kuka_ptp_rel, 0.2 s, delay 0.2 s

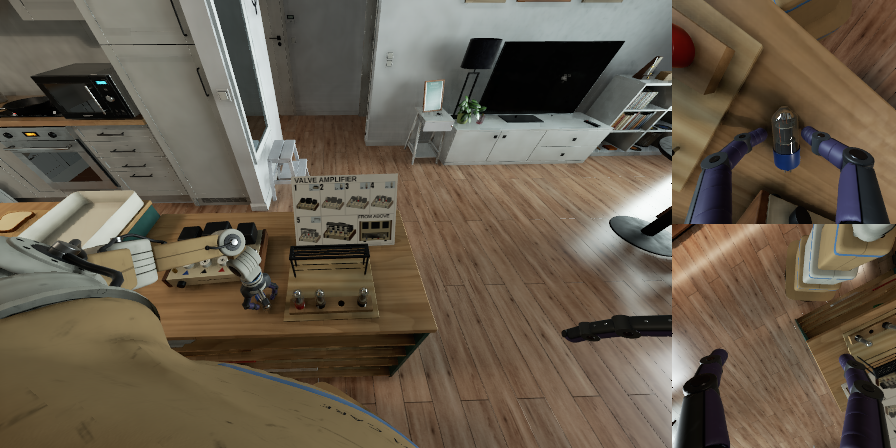R joints 130 39 -105 122 -83 32 81, 318 -258 1278, 0 0 -100, 0 100 0, 126, tips 0 -74 146, 0 74 147. L joints 16 50 -43 78 -60 -33 68, 269 422 842, -1 0 -100, -93 37 0, 39, tips 0 28 146, 0 -27 147. Torso joints 713. Base. Head 29 46. Camera 85 40 1583, 61 33 -72, 48 -88 0

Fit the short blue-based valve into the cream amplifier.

L: PTP_REL {A1 -1.37, A2 -0.52, A3 -1.11, A4 4.03, A5 1.94, A6 -6.44, A7 2.78}
